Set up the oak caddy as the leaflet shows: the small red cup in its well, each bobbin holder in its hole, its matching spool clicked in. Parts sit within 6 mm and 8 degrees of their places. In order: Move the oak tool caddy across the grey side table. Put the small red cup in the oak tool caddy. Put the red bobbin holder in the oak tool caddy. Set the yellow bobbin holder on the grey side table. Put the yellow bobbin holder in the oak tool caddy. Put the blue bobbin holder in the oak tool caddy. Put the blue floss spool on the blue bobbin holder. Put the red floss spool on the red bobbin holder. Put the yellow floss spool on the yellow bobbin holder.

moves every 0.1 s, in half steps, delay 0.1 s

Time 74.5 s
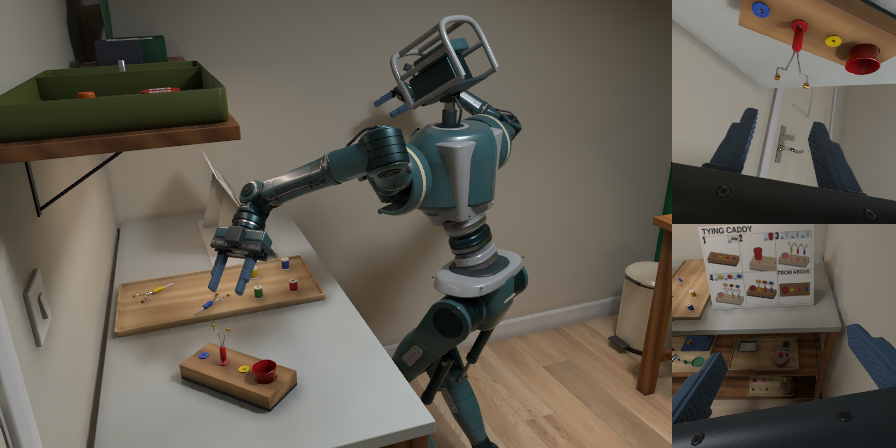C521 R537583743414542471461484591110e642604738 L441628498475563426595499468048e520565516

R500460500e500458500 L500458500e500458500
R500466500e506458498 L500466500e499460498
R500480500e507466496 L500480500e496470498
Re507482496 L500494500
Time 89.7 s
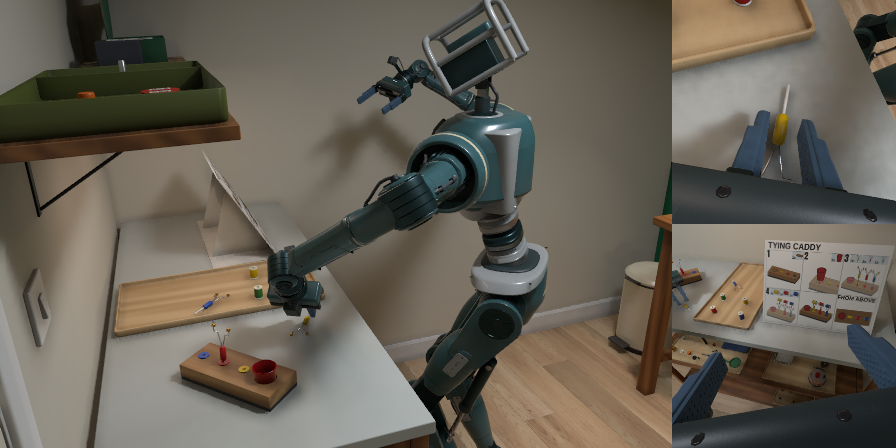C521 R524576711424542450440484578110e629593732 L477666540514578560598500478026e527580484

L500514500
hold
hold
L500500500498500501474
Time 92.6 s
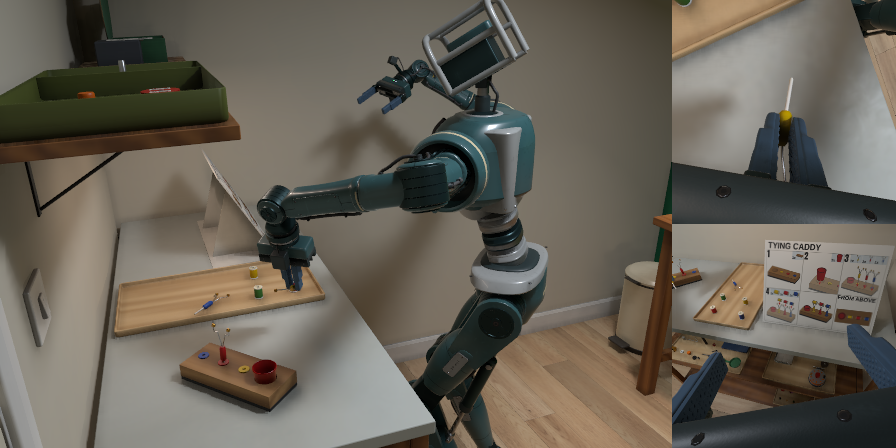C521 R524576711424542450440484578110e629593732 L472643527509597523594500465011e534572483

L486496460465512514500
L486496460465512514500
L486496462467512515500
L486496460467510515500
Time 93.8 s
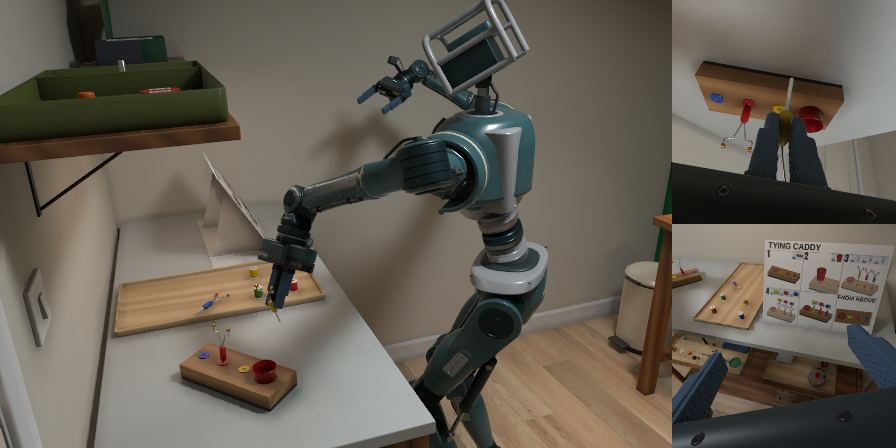C521 R524576711424542450440484578110e629593732 L463641503470585456582500443011e535564485

L479508461471510523500
L471514454474510519500
L464518448477510517500
L466518452
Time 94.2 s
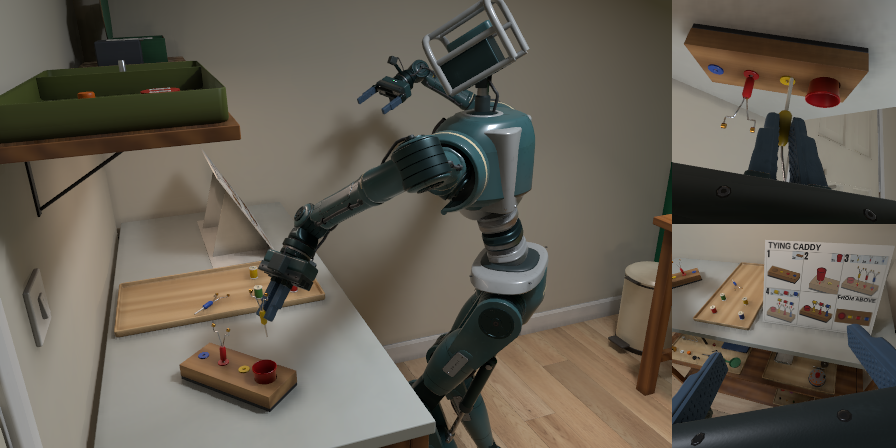C521 R524576711424542450440484578110e629593732 L459643494454569444577500437011e533564486

L471516463495502504500
L483510479
hold
hold
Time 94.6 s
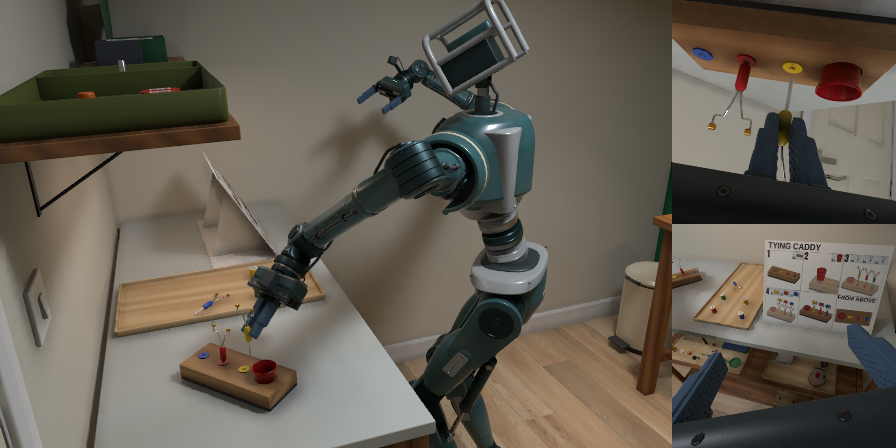C521 R524576711424542450440484578110e629593732 L453646486449563441576500435011e531566486

hold
hold
L490508489498500501500
L482516480496500500500
L484524481
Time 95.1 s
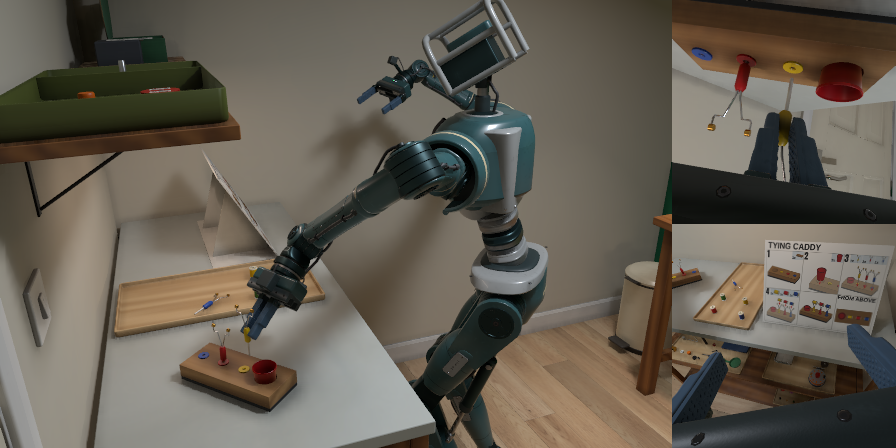C521 R524576711424542450440484578110e629593732 L452647485449562441576500435011e531567486

L491522491
L498520496
L499518498
L500512500
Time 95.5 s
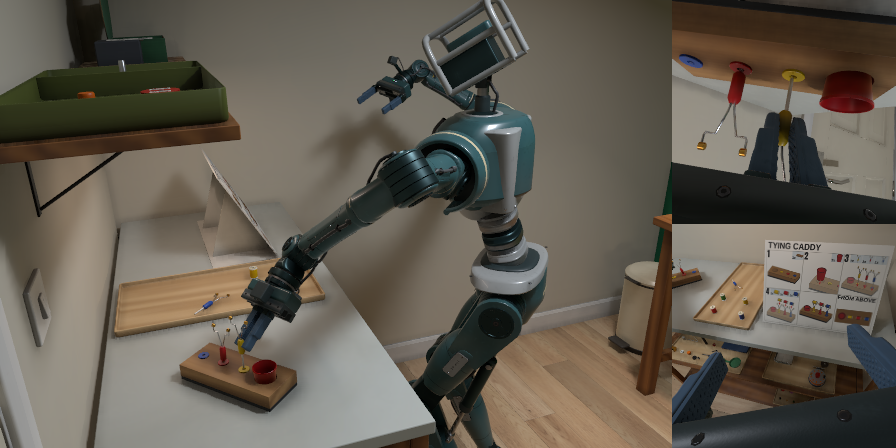C521 R524576711424542450440484578110e629593732 L450651483449562440576499435011e528570486

hold
hold
hold
L500510500
L500522500
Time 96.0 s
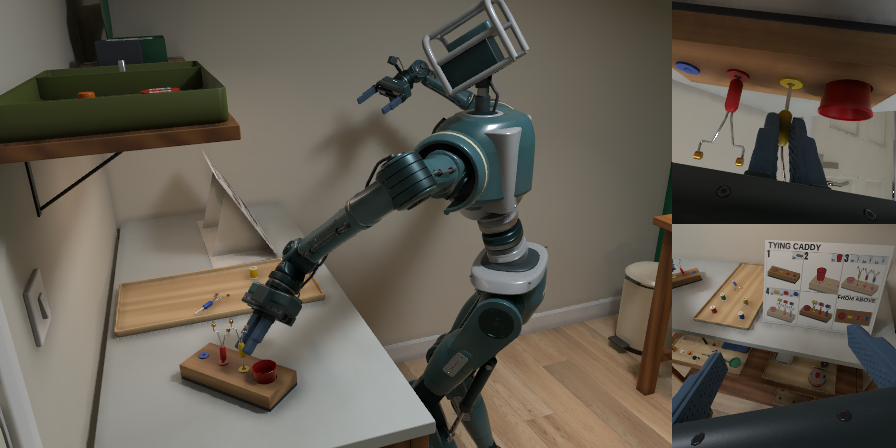C521 R524576711424542450440484578110e629593732 L450653483449562440576499435011e527571486

L500528500
L500524500500500500514
L500516500
hold
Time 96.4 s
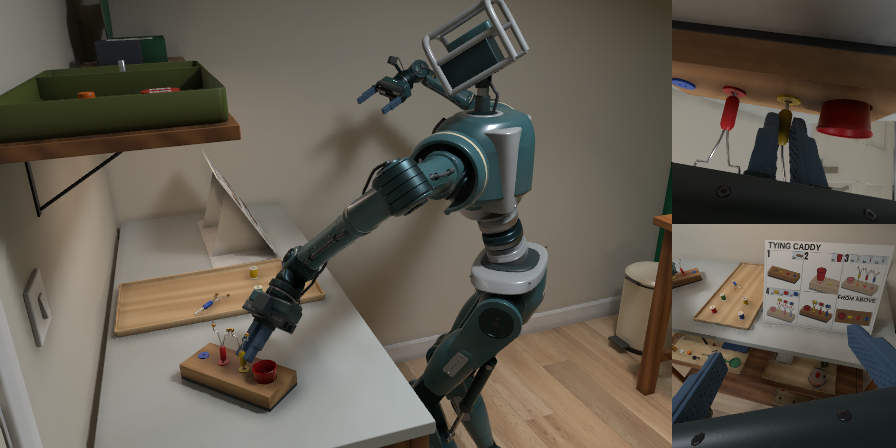C521 R524576711424542450440484578110e629593732 L450658483449562440576499435016e526574486

hold
L501498502
L506492508
L513484514500500500523
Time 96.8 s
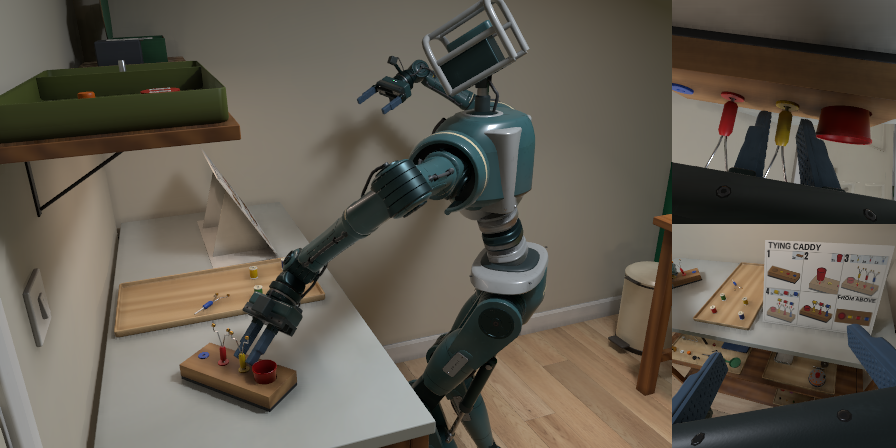C521 R524576711424542450440484578110e629593732 L450659483449562440576499435025e525575486

L519476522e514488498
L524472528
L524474528
L517478521
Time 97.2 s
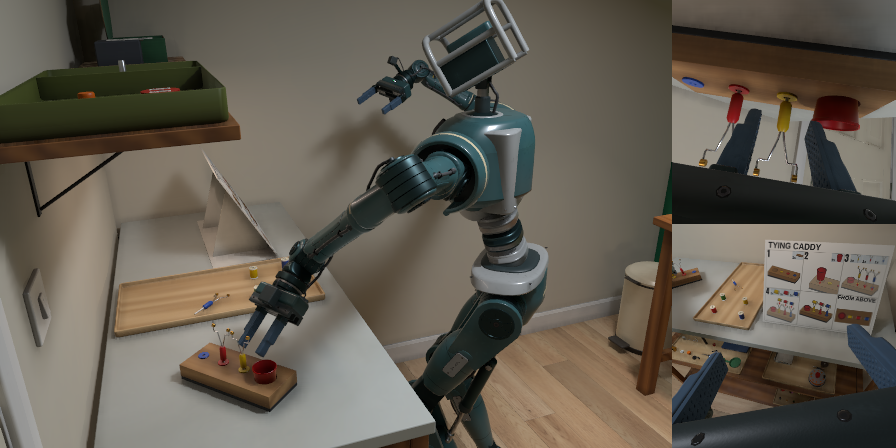C521 R524576711424542450440484578110e629593732 L454654487449562440576499435046e528572485

L510490511
L504496503
hold
hold
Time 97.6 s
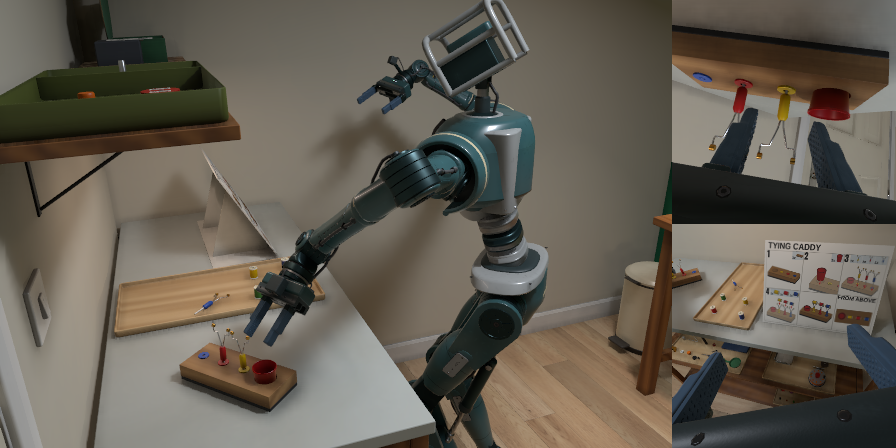C521 R524576711424542450440484578110e629593732 L456651490449562440576499435048e529570485

L507480506
L520462508500498500500
L547452502504492498500
L572458493506482495500
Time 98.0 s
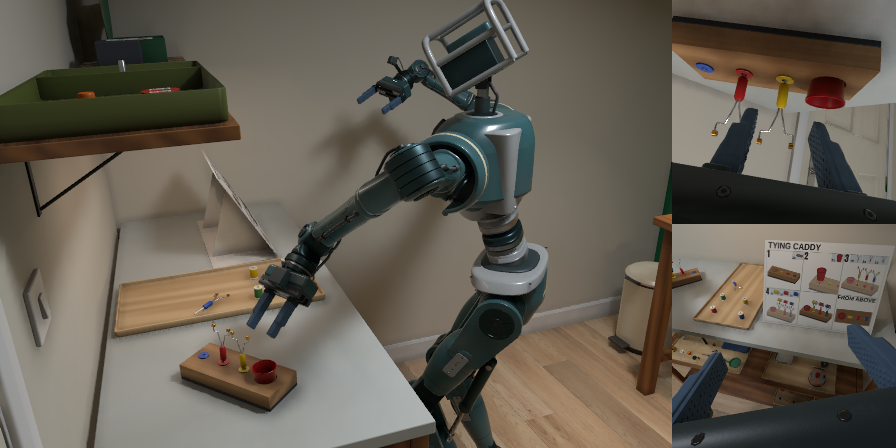C521 R524576711424542450440484578110e629593732 L459646491450562439577499436048e531567485

L575478485510474493500
L560502482512468492503
L548514484512464492500
L540516486513464494500e504510494
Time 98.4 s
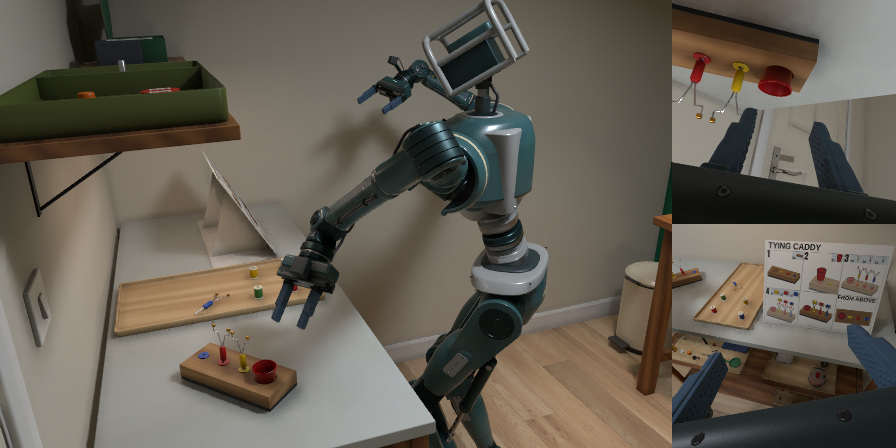C521 R524576711424542450440484578110e629593732 L473643488466569436588499452051e539559486

L535518490515464495500
L533520491515464495500
L530524499515464495500
L526524508514466498500
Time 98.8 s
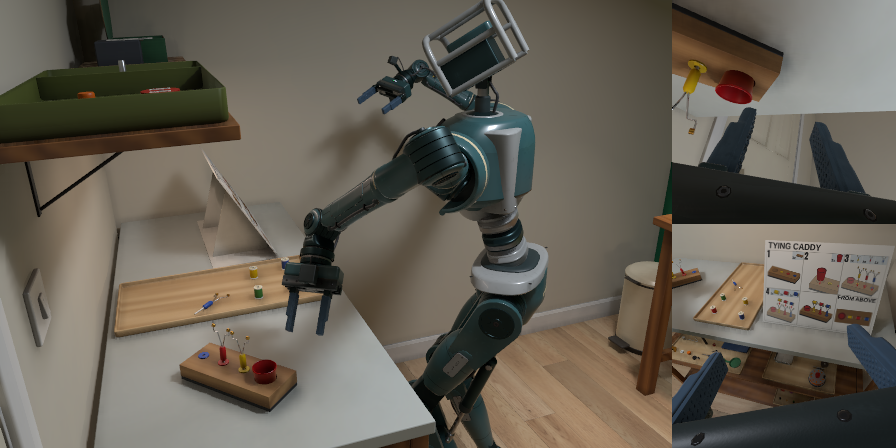C521 R524576711424542450440484578110e629593732 L481646486485576437597499476051e539561485

L511520519514466498500
L498516528514464498500
L485512534515464499500
L481506534516466501500
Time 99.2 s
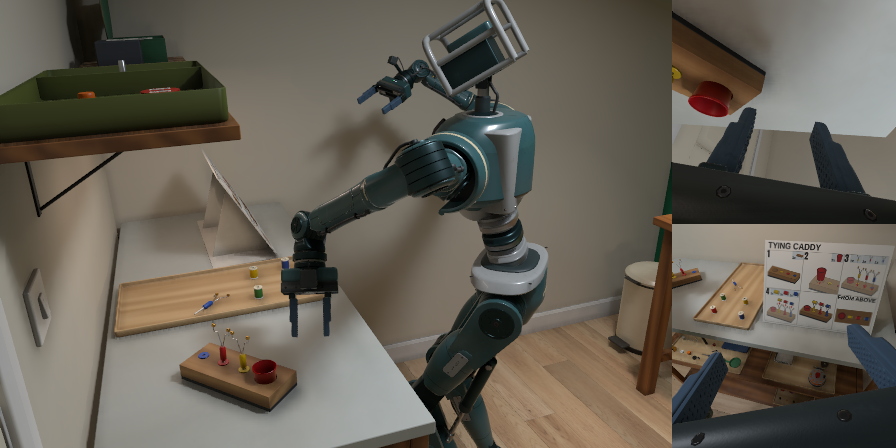C521 R524576711424542450440484578110e629593732 L482650490502582443600499502051e535566485

L478502533516466501500
L475502532515464504500
L474502530515464504500
L474500530513464505500
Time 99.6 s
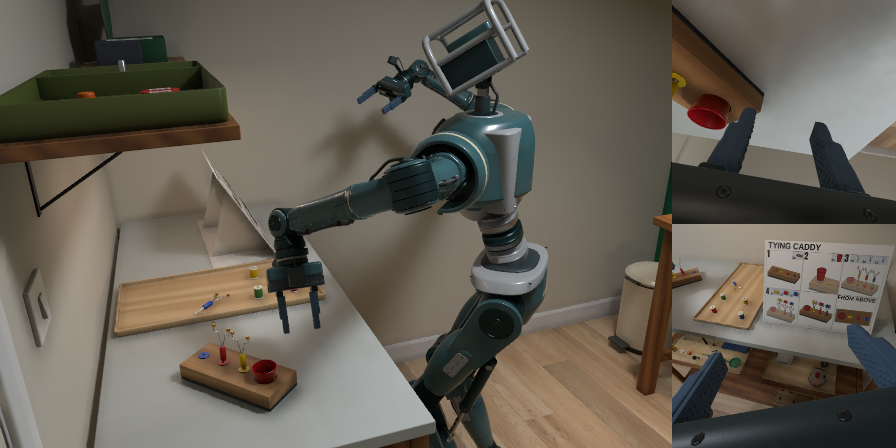C521 R524576711424542450440484578110e629593732 L477651497514588455596499527051e529573484

L474498530514466507500
L475498532514466507500
L476498529512466507500
L474498530512464507500
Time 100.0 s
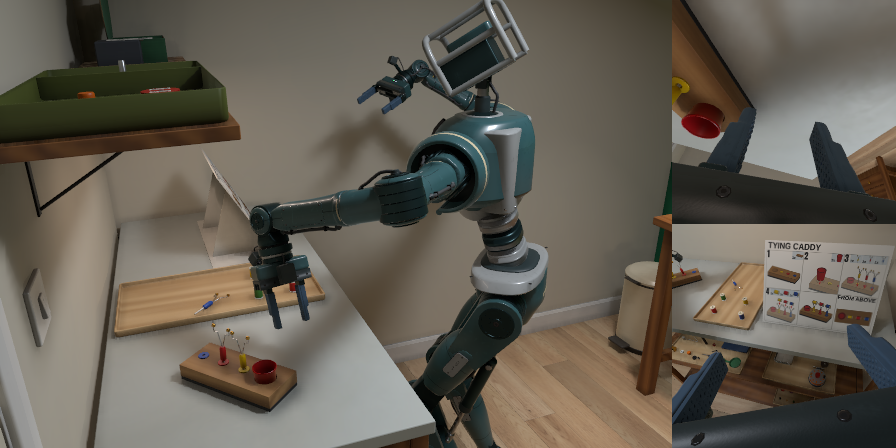C521 R524576711424542450440484578110e629593732 L472651504520593469586499551051e525579485

L473498528513466509500
L472498529511466510500
L473498528510466511500
L474498530510464511500
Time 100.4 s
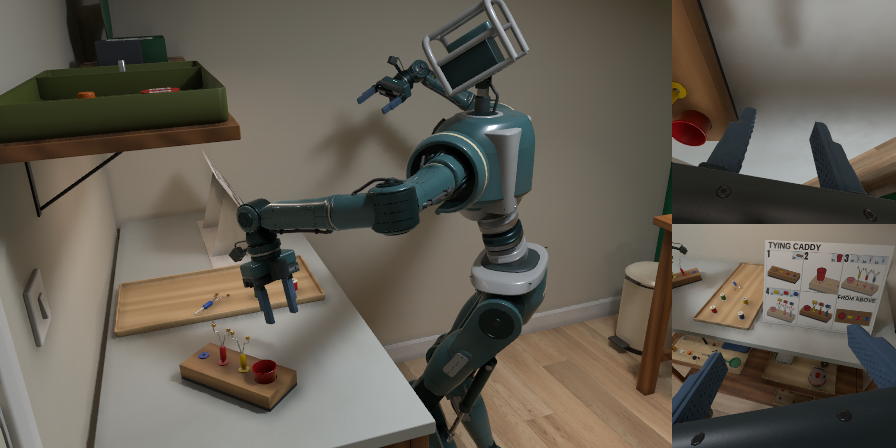C521 R524576711424542450440484578110e629593732 L466650510520596481571499571051e522583486

L472496529510464513500
L472496529509466514500
L472496529509464514500
L473498528507464514500
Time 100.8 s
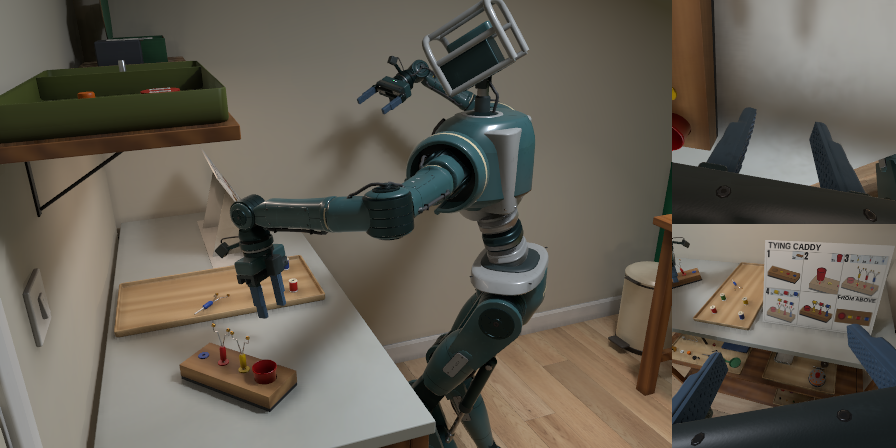C521 R524576711424542450440484578110e629593732 L461649516515599492550499586051e520586487

L473496526507464514500
L473496528504466514500
L472496529504466514500
L472498529503466516500
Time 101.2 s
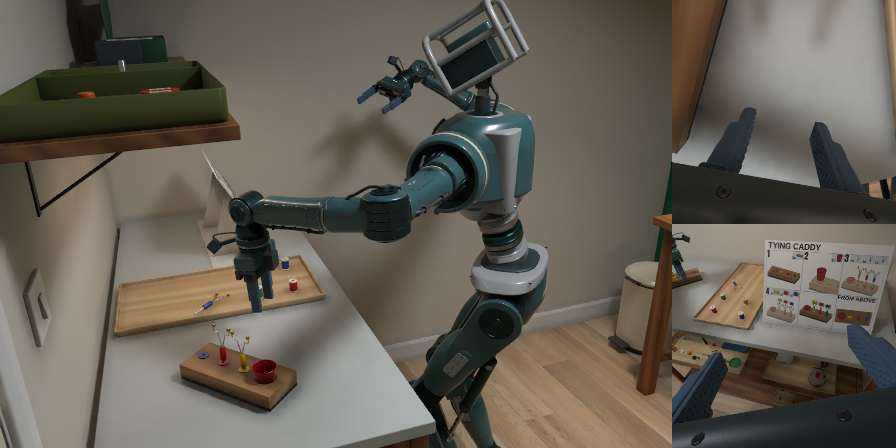C521 R524576711424542450440484578110e629593732 L455649522506600499526499597051e519587487

L471496527503464516500
L473496528502466514500
L472496529501466515500
L471498527499464516500
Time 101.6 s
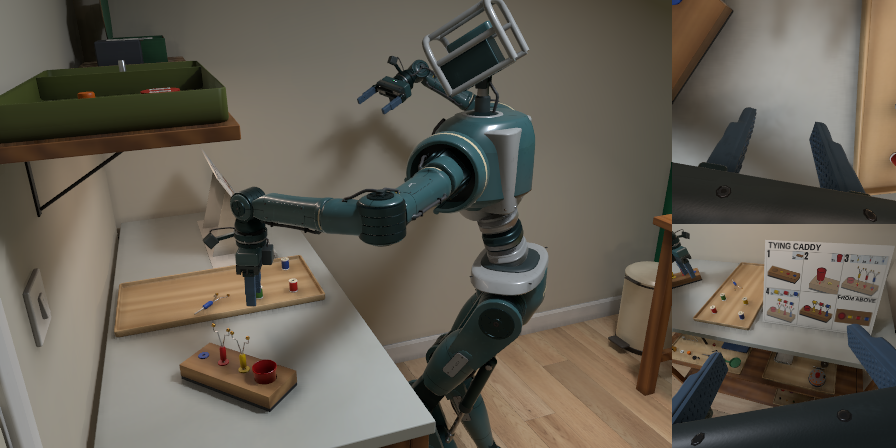C521 R524576711424542450440484578110e629593732 L449648528495600501501499600051e517589488

L472498529498464514500
L473498528498464514500
L473498528498464514500
L473498526496466515500
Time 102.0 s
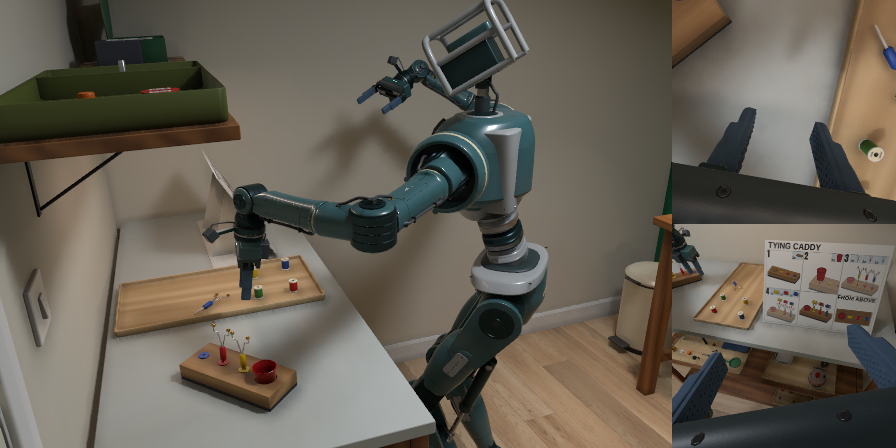C521 R524576711424542450440484578110e629593732 L443648534484599496475500597051e513593491

L471498527493466514500
L472498529493464512500
L472498529493464512500e463528535
L471500527493464512500
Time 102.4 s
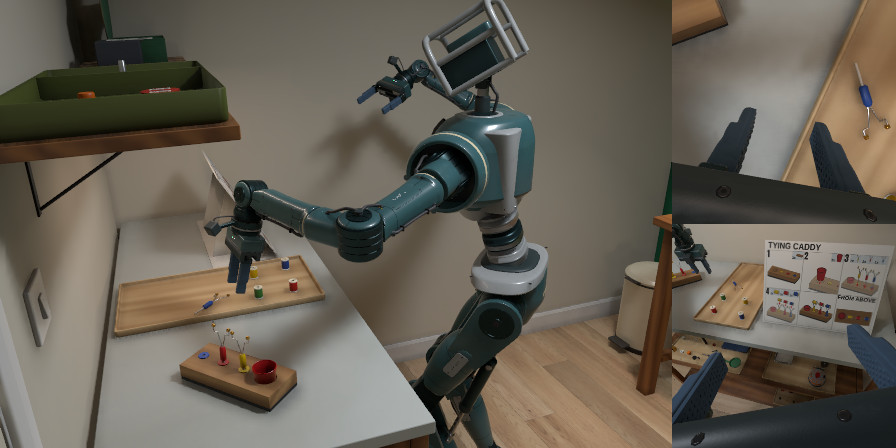C521 R524576711424542450440484578110e629593732 L437647540477596487451500587051e507600496

L471500527491464513500
L473502528490466511500
L472502529490466511500
L470504530489464510500
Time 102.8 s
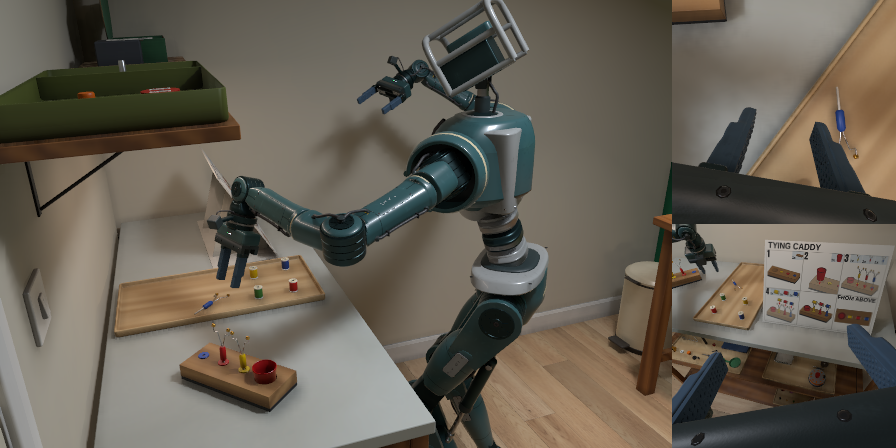C521 R524576711424542450440484578110e629593732 L431647545473593474431500572051e499605505

L465506534488464508500
L460510541488466508500
L451520550490472507500e455504588
L447530552492478506500e458490589
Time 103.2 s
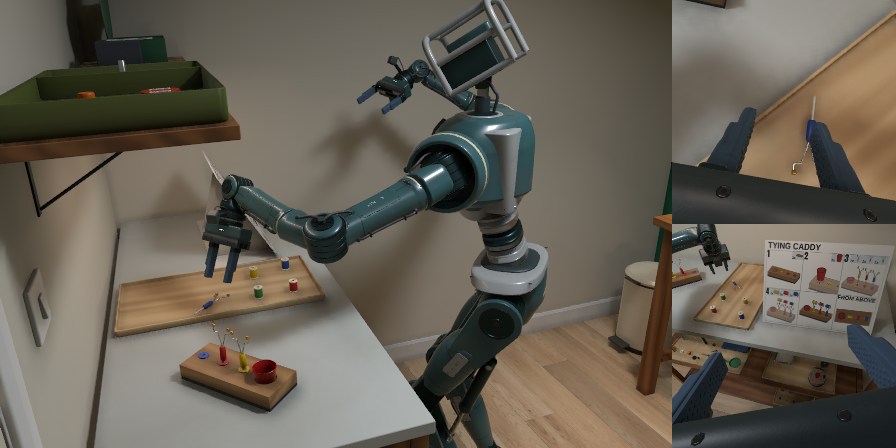C521 R524576711424542450440484578110e629593732 L423649553476589460415500553051e490610520

L459536539e473490564
L479536521e489500532
L492524506500500500500e497504512
hold
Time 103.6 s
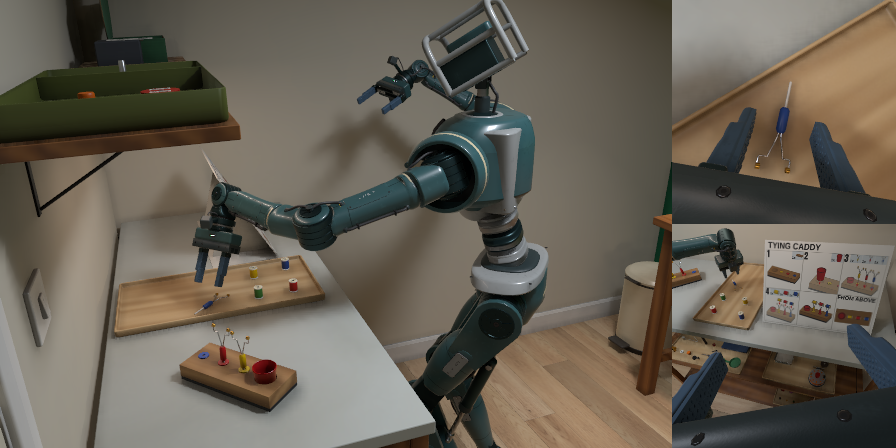C521 R524576711424542450440484578110e629593732 L416656560477587456411500546051e485609534

hold
hold
L495520494500502500475
L489540490
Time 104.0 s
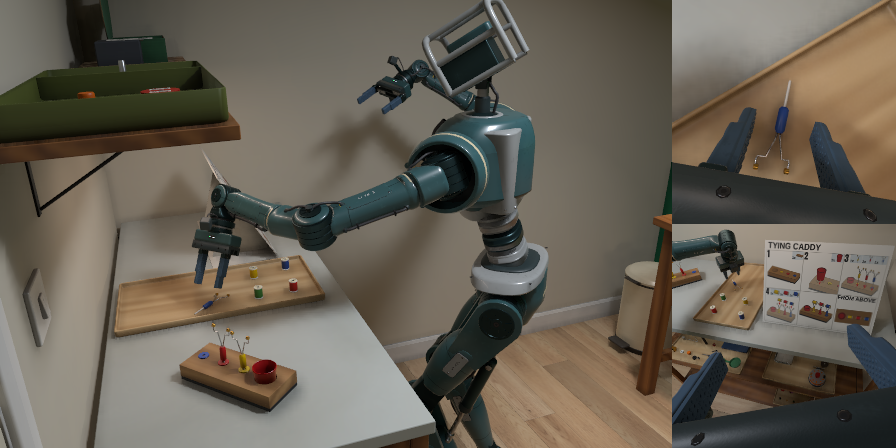C521 R524576711424542450440484578110e629593732 L416656560477587456411500546051e484610534

L490550489500502500500
L495548494
L498538496
L499526498
